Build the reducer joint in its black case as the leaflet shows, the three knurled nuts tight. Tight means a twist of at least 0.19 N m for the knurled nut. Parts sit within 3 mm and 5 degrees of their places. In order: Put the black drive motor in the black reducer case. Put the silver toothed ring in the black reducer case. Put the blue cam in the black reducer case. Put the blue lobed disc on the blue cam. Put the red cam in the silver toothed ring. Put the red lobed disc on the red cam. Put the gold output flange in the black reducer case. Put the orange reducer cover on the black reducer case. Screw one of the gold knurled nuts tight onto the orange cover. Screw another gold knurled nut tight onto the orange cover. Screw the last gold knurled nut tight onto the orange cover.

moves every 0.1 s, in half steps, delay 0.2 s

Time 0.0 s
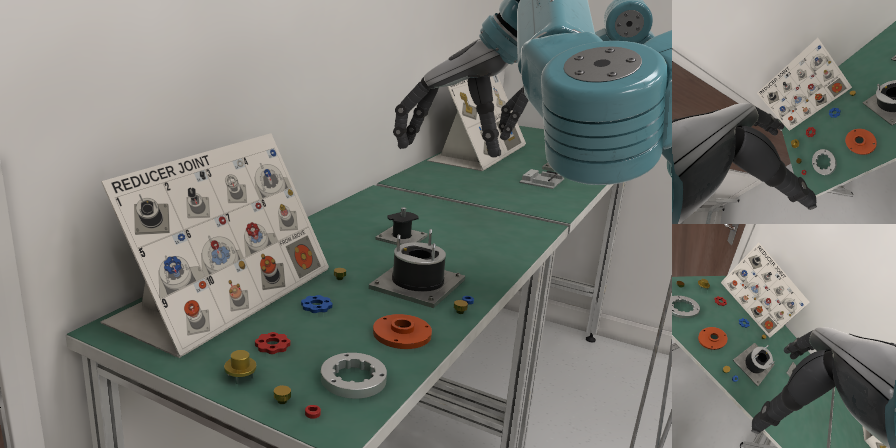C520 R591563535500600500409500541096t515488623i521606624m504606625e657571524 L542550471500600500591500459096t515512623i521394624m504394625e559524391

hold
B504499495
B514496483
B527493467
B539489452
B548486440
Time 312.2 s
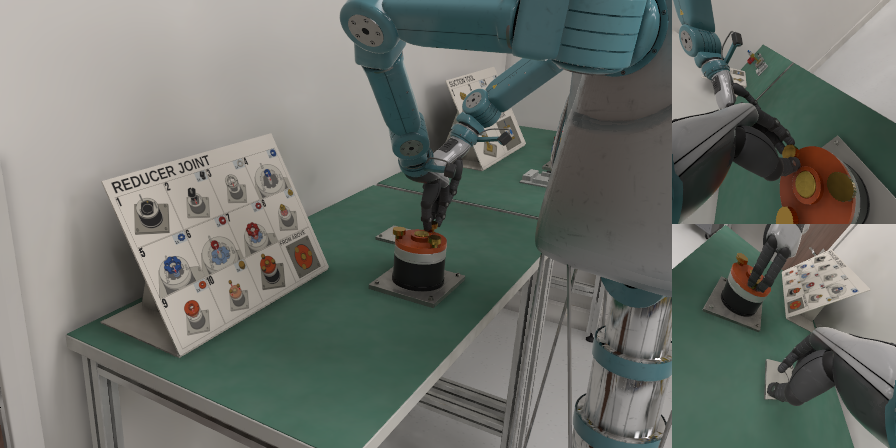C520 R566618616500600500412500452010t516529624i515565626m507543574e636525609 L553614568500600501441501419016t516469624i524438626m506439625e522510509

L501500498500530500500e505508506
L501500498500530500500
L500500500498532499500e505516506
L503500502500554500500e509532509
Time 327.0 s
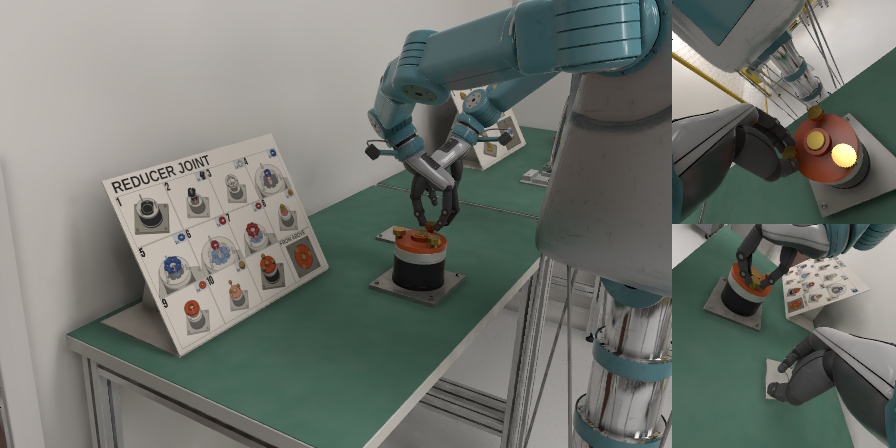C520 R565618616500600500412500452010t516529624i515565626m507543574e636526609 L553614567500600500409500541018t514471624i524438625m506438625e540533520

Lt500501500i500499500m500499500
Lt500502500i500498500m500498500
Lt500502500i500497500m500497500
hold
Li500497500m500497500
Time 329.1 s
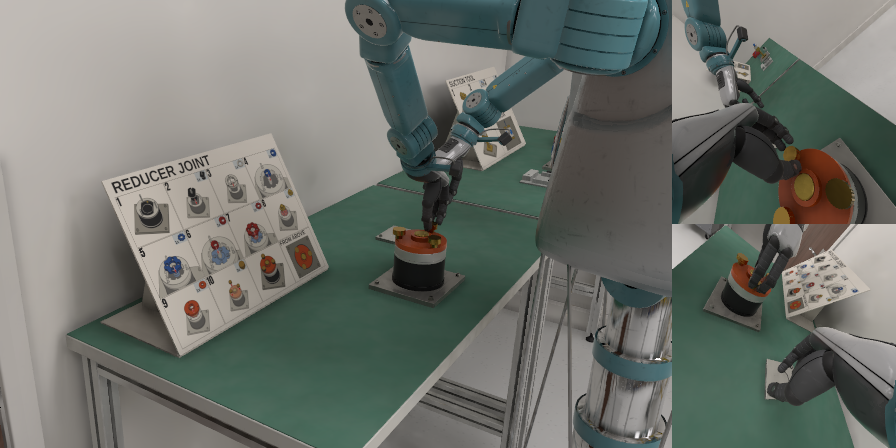C520 R565619616500600500412500452010t516529624i515565626m507543574e636526609 L553614568500600500458500409026t516473624i524433625m506433625e521509507

L500500500500484500500
L500502500500484500500e500502500
L500500500500484500500
L501500498500484500500
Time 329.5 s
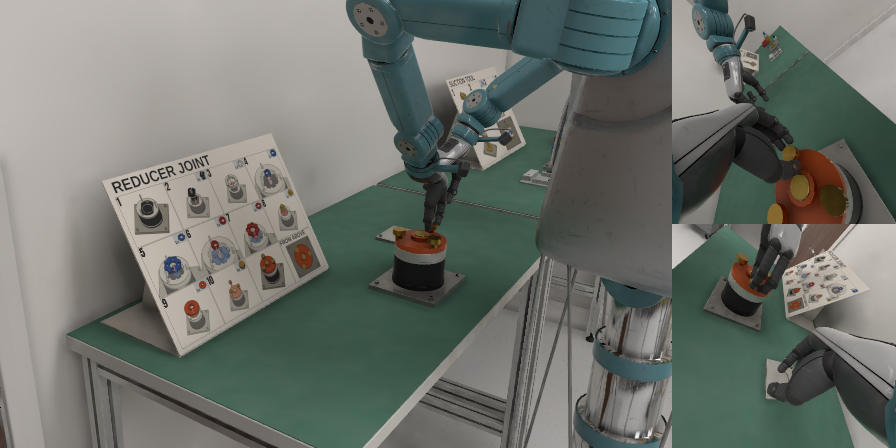C520 R566618616500600500412500452010t516529624i515565626m507543574e636526609 L553614568500600500469500405026t515473624i524433625m506433625e522509508

L500500500500484500500e500502500
L500500500500484500500
L500500500500472500500e495510494
L500500503503438500500e485540482
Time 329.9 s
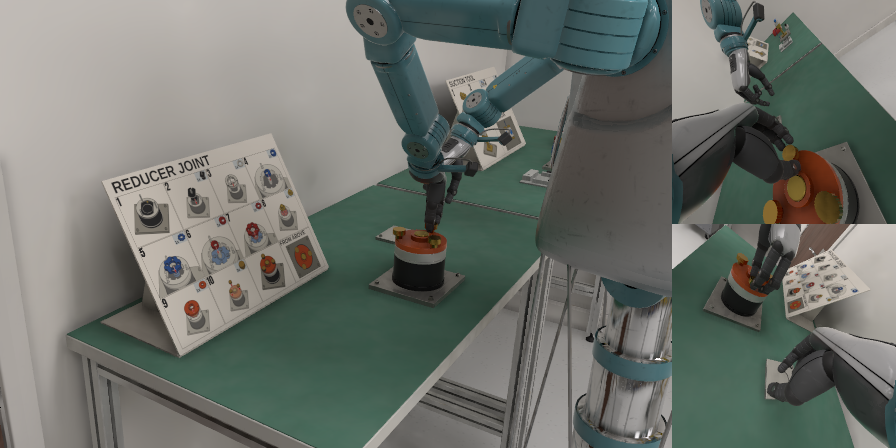C520 R565618616500600500412500452010t516529624i515565626m507543574e636526609 L553614567500600500483500401025t515473624i524433625m506433625e522509508

L502500501502406501500e482580473
L501500498500392500500e497602480
L500500497498390499500t501500500e519598501
L498500499500388500500e541590519
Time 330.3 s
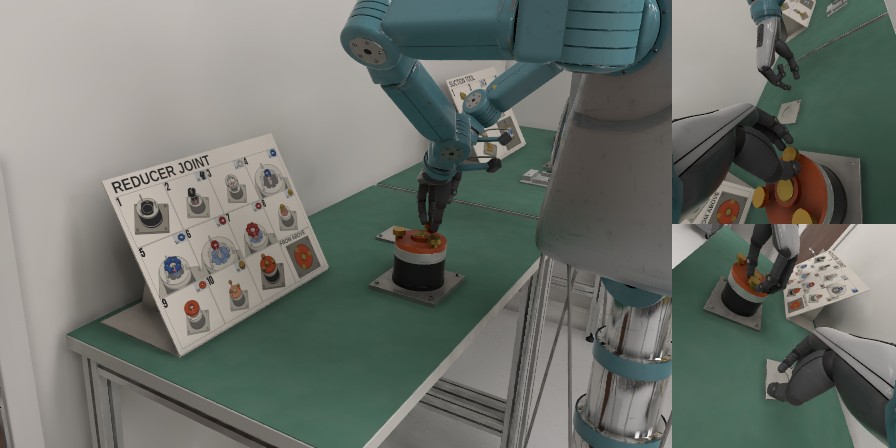C520 R565618616500600500412500452010t516529624i515565626m507543574e636526609 L553614568500600500548500412026t515474624i524433625m506433625e520523504

L500500500499388502500
L502500501500388503500
L502500501502394501500t500497500i500503500m500504500e566546542
L502500501502416501500t500496500i500504500m500505500
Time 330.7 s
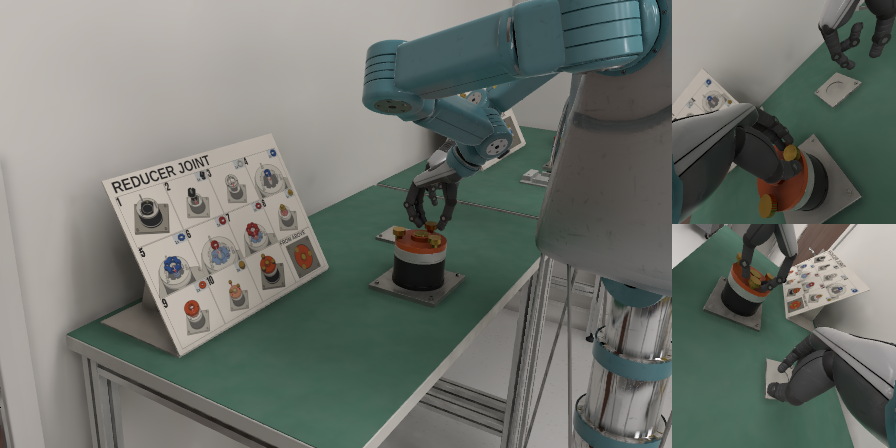C520 R565618616500600500412500452010t516529624i515565626m507543574e636526609 L553614567500600500594499465026t515474624i524433625m506433625e530539509

L500500503500442503500t500496500i500504500m500505500
L500500500499470502500t500499500i499500500m500501500
L500500500500496500500t501493498i499502499m500503498
L499500502502526501500t502486496i499506498m500506497
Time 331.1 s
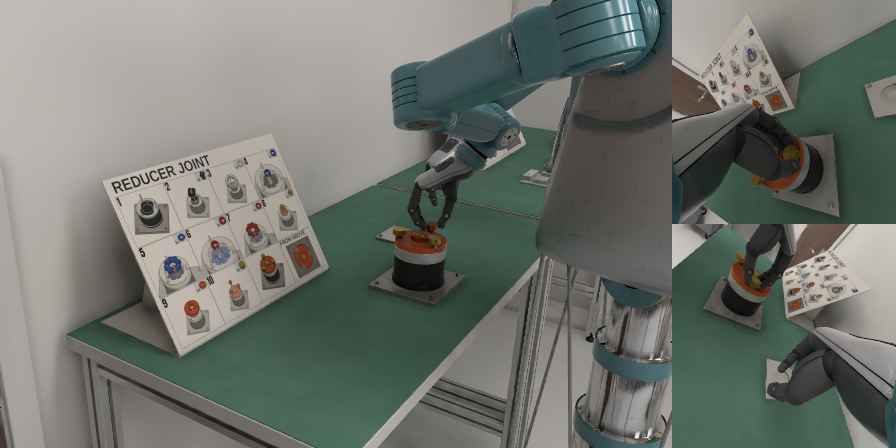C520 R566618616500600500412500452010t516529624i515565626m507543574e636526609 L553614567500600500599500510020t515471624i524436625m506437626e538544514

L499500502502554501500t502484495i499508498m500507497e466478486
L499500502500582500500
L499500502500602500500t501484495i499508498m500507497e438454463
L499500502500610500500
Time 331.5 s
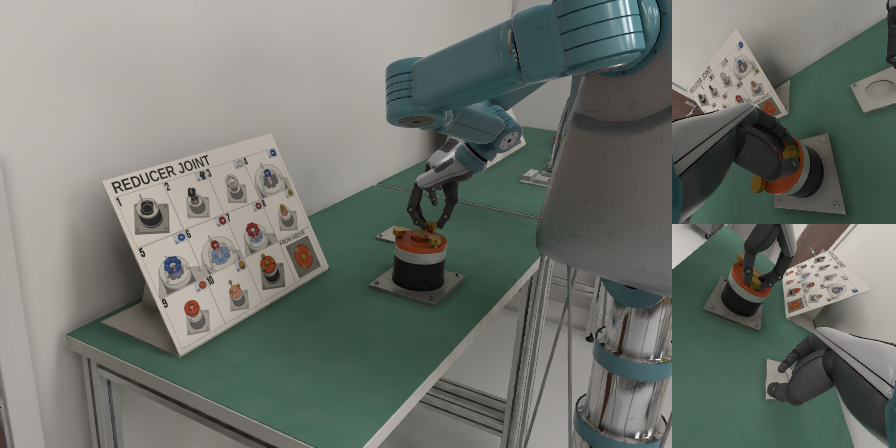C520 R566618616500600500412500452010t516529624i515565626m507543574e636526609 L553614567500600500594500466017t515469624i524437625m506438625e532540511

L499500502500612500500e439446452
L499500502498614499500
L502500501498614499500e458442463
L500500500500614500500
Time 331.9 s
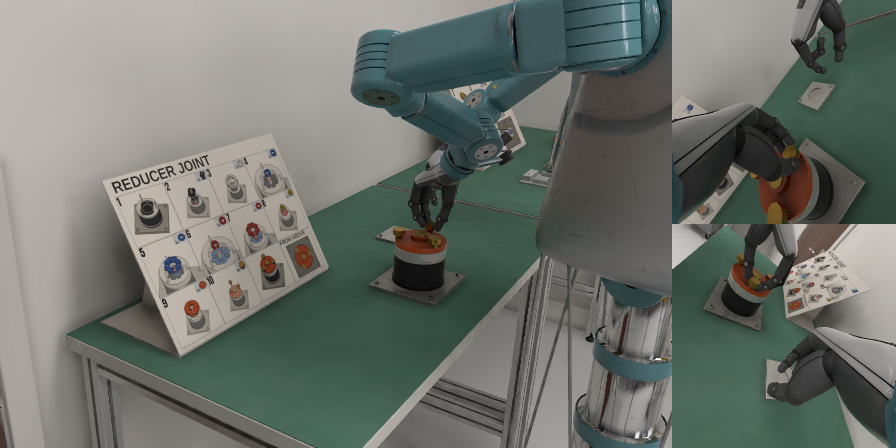C520 R565618616500600500412500452010t516529624i515565626m507543574e636526609 L553614567499600500549500413017t515470624i524437625m507438624e520530502

L503500500500614497500
L503500500500612497500
L503498502501604498500
L503498502501588498500e543458557
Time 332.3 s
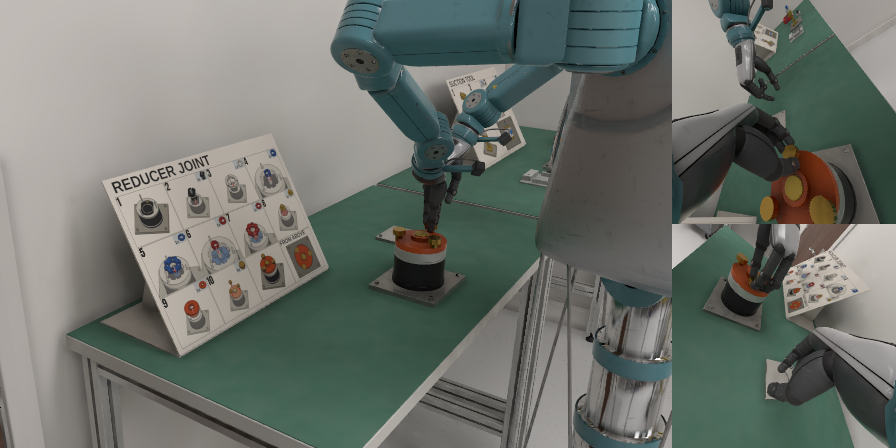C520 R565618616500600500412500452010t516529624i515565626m507543574e636526609 L553614568499600500469500405017t515469624i524437625m507438624e517515502

L503498500498574499500e529492535
L504498498497568500500
L506498499498580499500e517532517
L507498497500598500500t496484495i498509497m500505498e517562517
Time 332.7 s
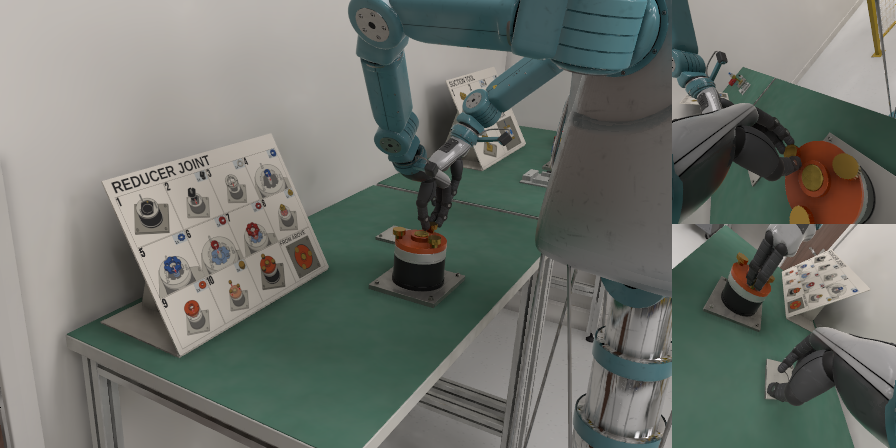C520 R565618616500600500412500452010t516529624i515565626m507543574e636525609 L553614568500600501422500438017t519469624i524436625m506439624e524511511

L505500496500610500500e533580523
L505500496497612500500e557586533
L503500492497594500500e564572538
L501500491497570500500t493485495i499512497m500501500e560550530
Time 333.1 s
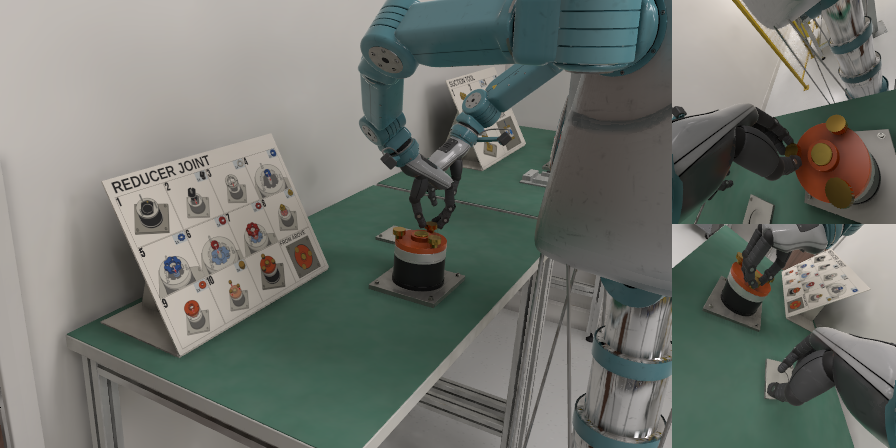C520 R565619616500600500412500452010t516529624i515565626m507543574e636526609 L553614569500600501401500517015t520469624i523435625m506442624e531526516

L501500488497542500500e539526518
Le512510504
hold
hold
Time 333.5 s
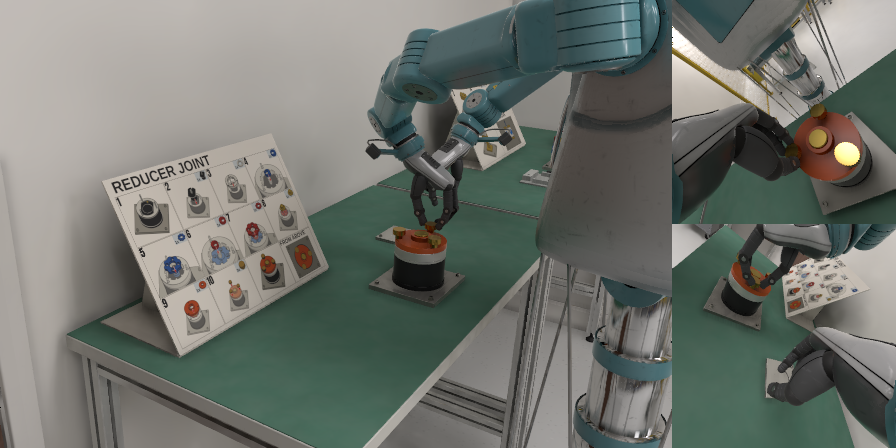C520 R566619616500600500412500452010t516529624i515565626m507543574e636526609 L554614568500600500408500540015t516469624i523435626m505442624e540533520

Lt497487496i500510497
Lt499494499i500504499
Lt500501500i499500500m500499500
Li499499500
Lt500501500i500498500m500498500
Lt500501500i500497500m500497500
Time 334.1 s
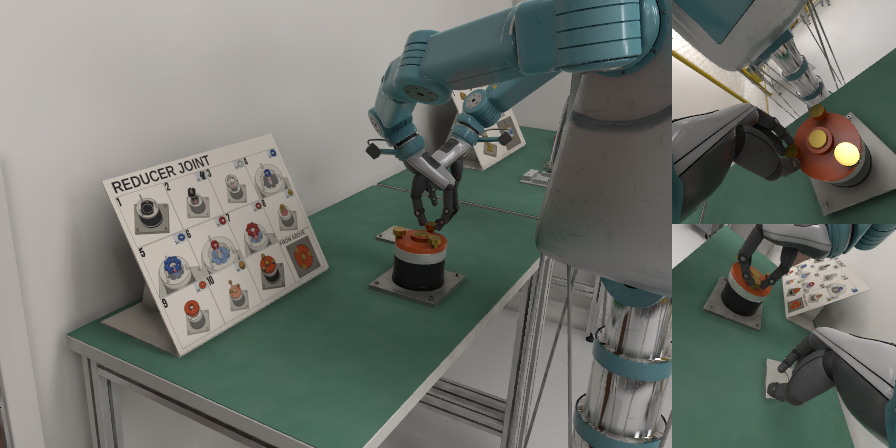C520 R566619616500600500412500452010t516529624i515565626m507543574e636526609 L554614568500600500409500540018t516471624i523435626m505441624e540533520

L498502496500500500500t500503500i500496500m500496500
Lm500497500
Li500499500
Lt500500499
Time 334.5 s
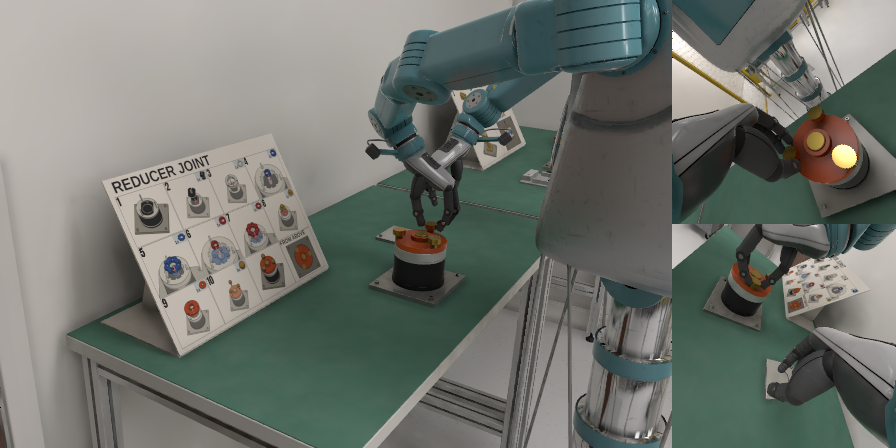C520 R565618616500600500412500452010t516529624i515565626m507543574e636526609 L553614567500600500409500541026t515474624i523431626m505436624e540533520

Lm500501500
L500500500500482500500t500499500m501497500
L500500500500460500500t500500501e453494467
L500500500500434500500i501501500m501497501
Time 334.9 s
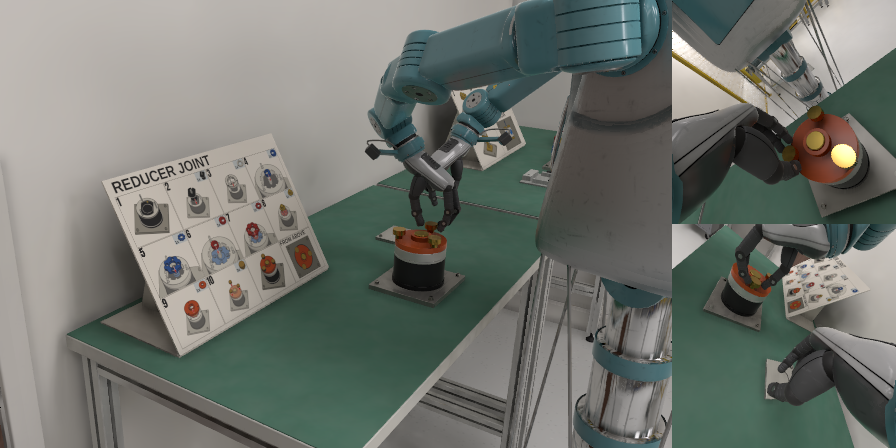C520 R566618616500600500412500452010t516529624i515565626m507543574e636526609 L553614567499600500405500533026t516474624i523431626m505435624e538533519

L500500500503412500500m501498501
L500498500503398500500t500501500
L500498500501396498500
L501498498501396498500
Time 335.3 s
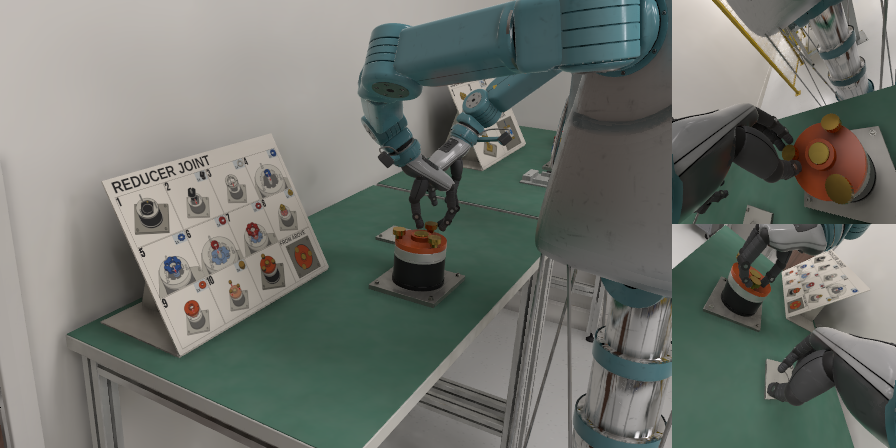C520 R565618616500600500412500452010t516529624i515565626m507543574e636526609 L553614568499600500402499478027t515474625i524432626m506432625e523528506

L503498500501398498500
L501500498501420498500
L500500497501448498500
L500500500501464498500
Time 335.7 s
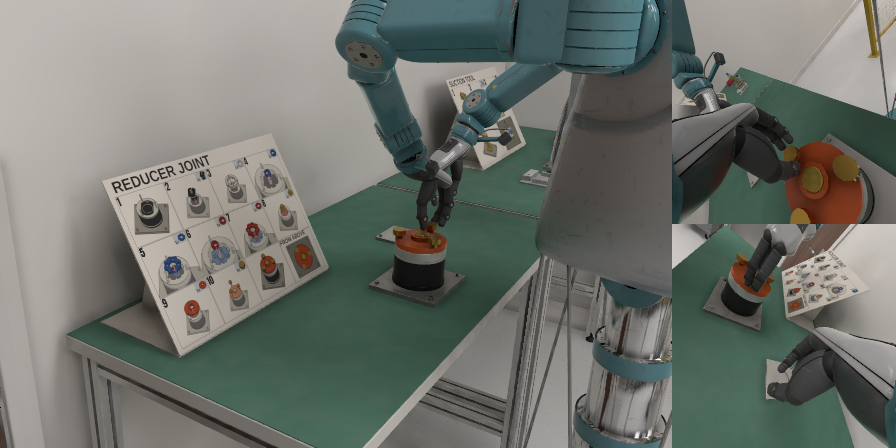C520 R565618616500600500412500452010t516529624i515565626m507543574e636526609 L554614568500600500439500421027t514474624i524432626m506432625e519514504

L500500500500468500500e515480518
L498502499500470500500
L495502497499466502500
L497502498499460502500e505496506
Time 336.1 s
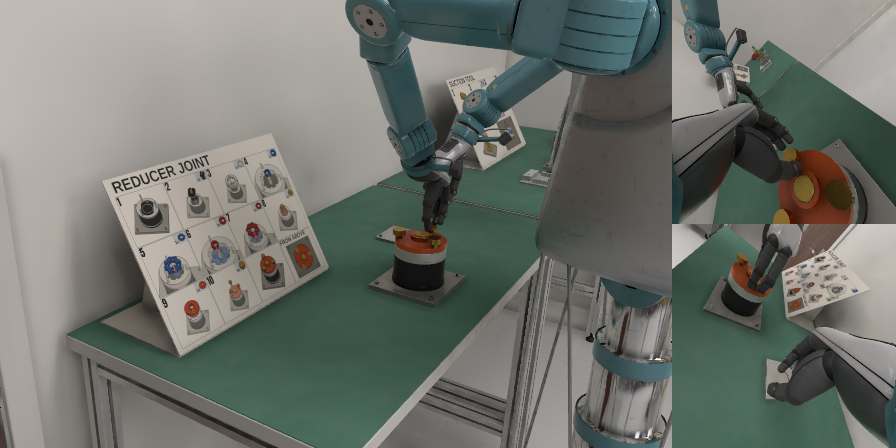C520 R565618616500600500412500452010t516529624i515565626m507543574e636526609 L554614568501600501459501409028t515475624i524432626m506432625e522509508

L502500501500436500500e498510499
L503500502501412498500e488540486
L501500498500400500500e483576476
L500502497499396502500e495598482
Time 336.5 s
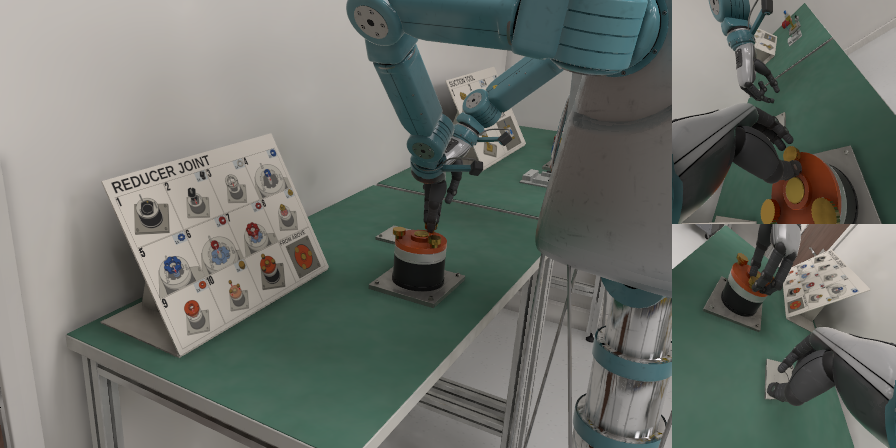C520 R565618616500600500412500452010t516529624i515565626m507543574e636526609 L554614568500600501504501400028t515475624i524432626m506432625e521512508

L498502499499394502500e513606492
L497500500500396500500e533600506
L497500500502396501500
L499500502502400501500
